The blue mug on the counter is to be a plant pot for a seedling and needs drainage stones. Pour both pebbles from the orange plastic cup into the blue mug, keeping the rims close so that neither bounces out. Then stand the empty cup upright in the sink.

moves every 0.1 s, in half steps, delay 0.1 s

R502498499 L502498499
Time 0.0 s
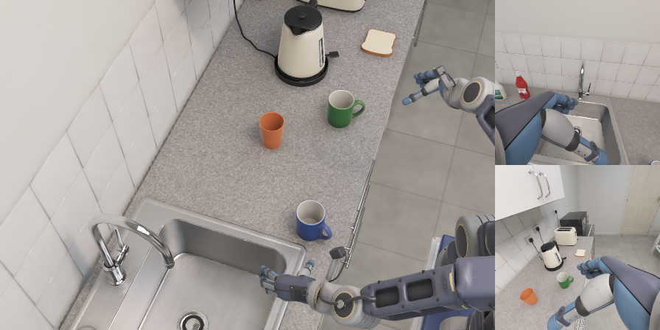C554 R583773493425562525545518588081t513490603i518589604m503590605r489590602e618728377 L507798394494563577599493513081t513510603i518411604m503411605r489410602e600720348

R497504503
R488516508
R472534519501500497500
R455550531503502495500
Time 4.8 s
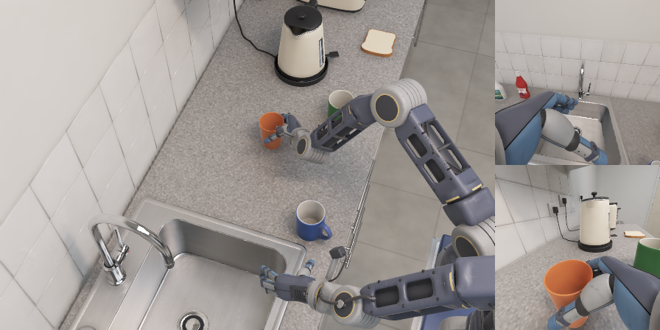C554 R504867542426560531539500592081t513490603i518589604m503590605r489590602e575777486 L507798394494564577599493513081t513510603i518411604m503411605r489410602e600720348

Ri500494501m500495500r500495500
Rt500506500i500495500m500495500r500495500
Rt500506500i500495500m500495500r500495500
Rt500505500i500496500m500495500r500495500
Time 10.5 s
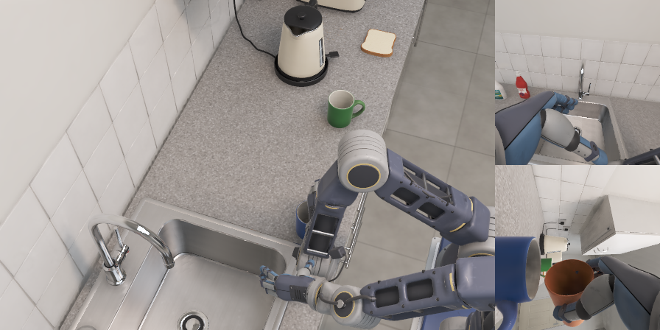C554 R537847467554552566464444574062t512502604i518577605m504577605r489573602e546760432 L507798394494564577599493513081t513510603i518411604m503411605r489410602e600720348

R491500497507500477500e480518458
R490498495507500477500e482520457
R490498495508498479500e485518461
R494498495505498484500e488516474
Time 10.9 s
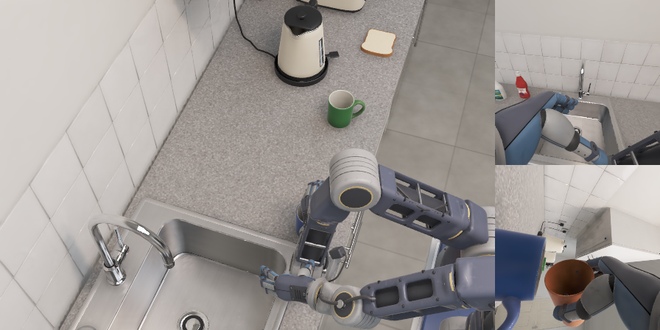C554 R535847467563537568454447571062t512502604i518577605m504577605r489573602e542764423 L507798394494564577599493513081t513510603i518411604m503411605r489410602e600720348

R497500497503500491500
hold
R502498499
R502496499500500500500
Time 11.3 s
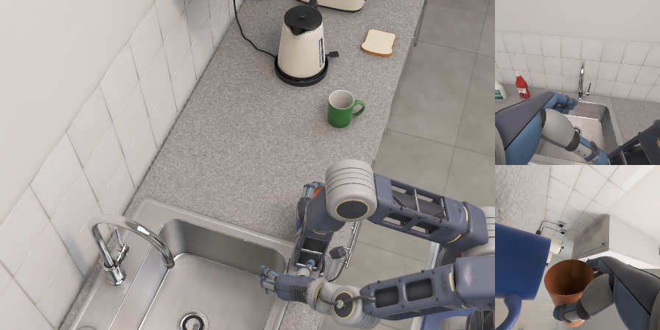C554 R534847466565530570449449570062t512502604i518577605m504577605r489573602e540766420 L507798394494563577599493513081t513510603i518411604m503411605r489410602e600720348

R502498499
hold
R502498499
R495494497497500505500
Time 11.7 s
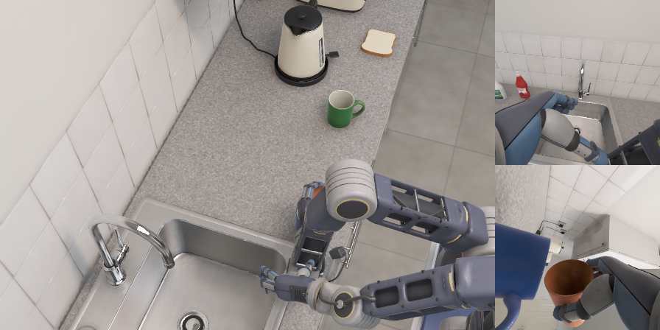C554 R534847466565530570449449570062t512502604i518577605m504577605r489573602e540766420 L507798394494563577599493513081t513510603i518411604m503411605r489410602e600720348

R484490495495498510500
R467484489491498518500t501518499i499490500m500495500r501497500
R453478485487498525500
R447478483484496530500
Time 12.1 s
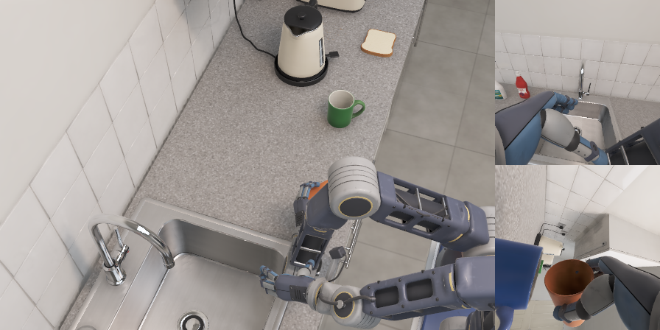C554 R529845465562538569452448571062t512502604i518577605m504577605r490573602e542763420 L507798394494563577599493513081t513510603i518411604m503411605r489410602e600720348

R441482481483496533500
R439488479483496533500
R439492479482496531500
R439498479483496533500
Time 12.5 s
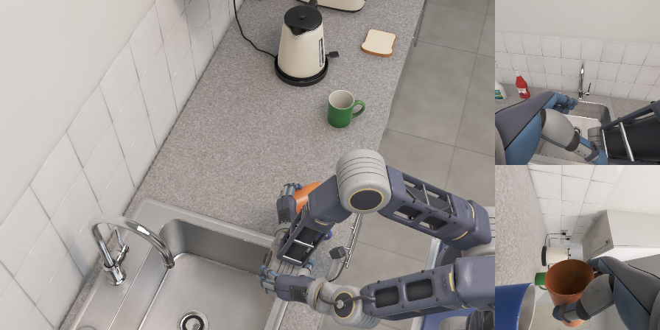C554 R516843461549559564463447577062t513502604i518577605m504577605r490573602e546757420 L507798394494563577599493513081t513510603i518411604m503411605r489410602e600720348

R439502479483496533500
R441508479482496531500
R441512479483496533500
R443516478483496533500
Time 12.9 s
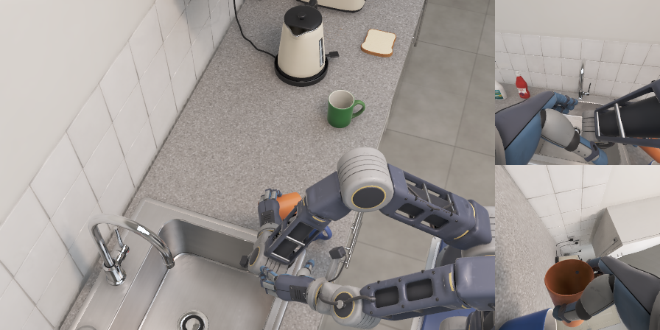C554 R501844456531577556473450582062t513502604i517577605m504577605r490573602e546757420 L507798394494563577599493513081t513510603i518411604m503411605r489410602e600720348

R443520478483496533500
R443524480483496533500
R445528479484496530500
R446530481484496530500
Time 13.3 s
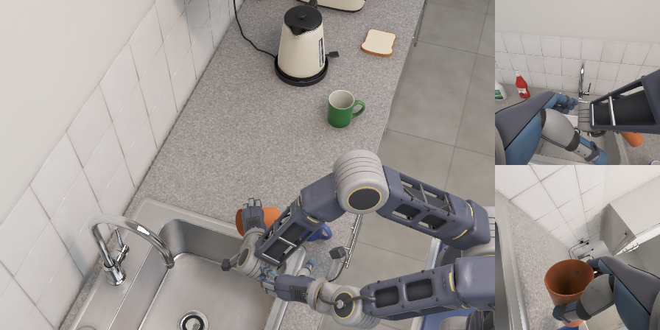C554 R487849451509588546483456588062t513502604i517577605m504577605r490573602e544760421 L507798394494563577599493513081t513510603i518411604m503411605r489410602e600720348

R446532481483496533500
R448536483483496533500
R451540484483496533500
R452540488483496533500
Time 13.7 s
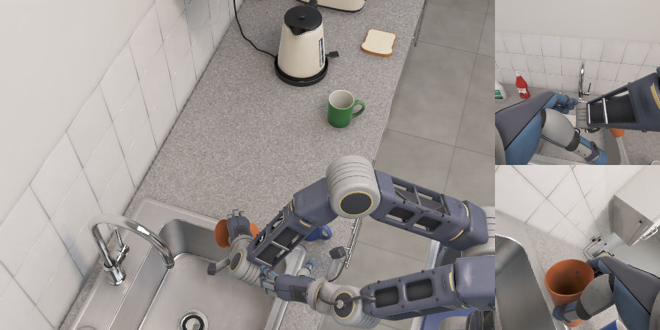C554 R474857447486593535490463593062t513502604i517577605m504577605r490573602e541765421 L507798394494563577599493513081t513510603i518411604m503411605r489410602e600720348

R453544490483496533500
R453548492483496533500t499518500
R455550495483496533500
R455550497483496533500
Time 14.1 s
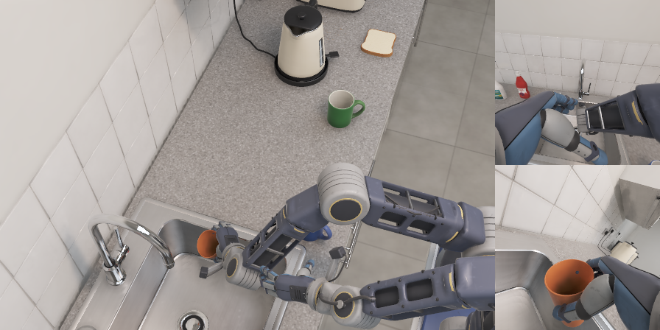C554 R462867444463590523495474596062t513502604i517577605m504577605r490573602e537773422 L507798394494563577599493513081t513510603i518411604m503411605r489410602e600720348

R458552499483496533500
R463556501482496531500e484556516
R463558503482496531500e483566518
R465558503483496533500e484570516
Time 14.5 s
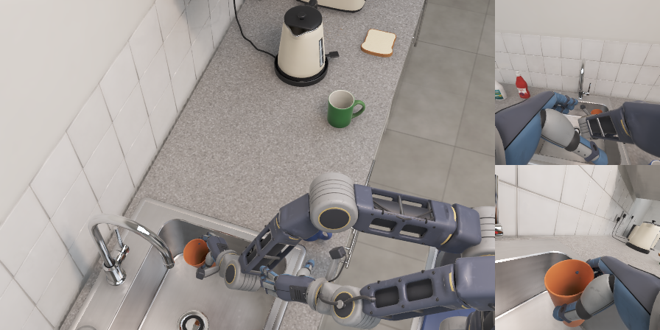C554 R452879444442581510498486599062t512502605i517577605m504577605r490573602e533785425 L507798394494563577599493513081t513510603i518411604m503411605r489410602e600720348

R469558501485496532500
R474562504486496530500
R476564503487496525500
R480562502490498516500
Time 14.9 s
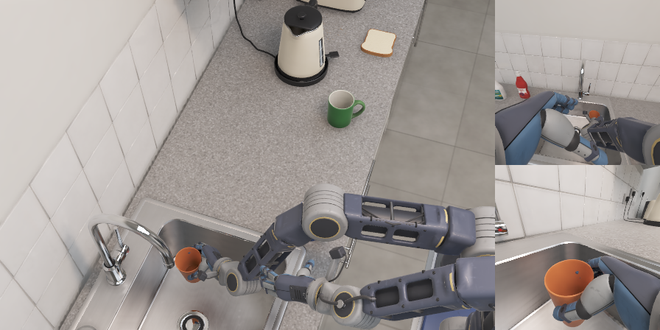C554 R444893444424566500497497600062t512502605i517577605m504577605r490573602e530801427 L507798394494564577599493513081t513510603i518411604m503411605r489410602e600720348

R485558500
R492548500501500502500
R498538501
R500522500
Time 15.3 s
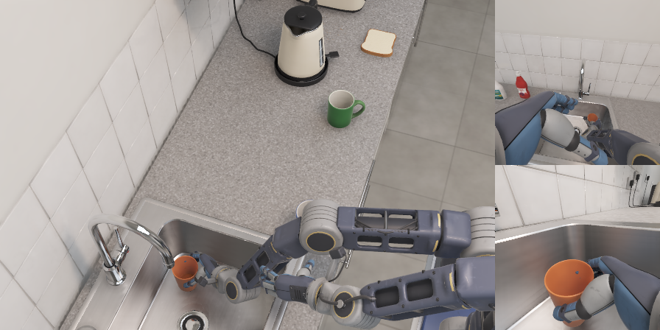C554 R440906444420560496496500600062t512502605i517577605m504577605r490573602e529816427 L507798394494564577599493513081t513510603i518411604m503411605r489410602e600720348

R502510499
R502502499
hold
hold
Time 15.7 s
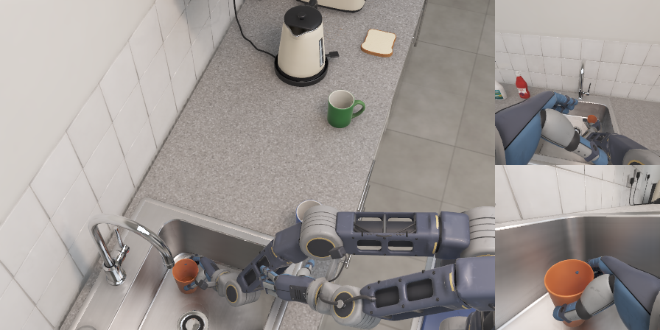C554 R440909445420560497496500600062t512502605i517577605m504577605r490573602e530820427 L507798394494563577599493513081t513510603i518411604m503411605r489410602e600720348

Rt500509500i500495500m500498500r500499500
R502496499t499500500i500499500m500499500r500499500
Rt500498500i500502500m500502500r500502500
R500494500t500496500i500504500m500504500r500505500
R500492500t500491499i500511499m500511500r500515500
R502490499t501490499i500509500m500511500r500512500
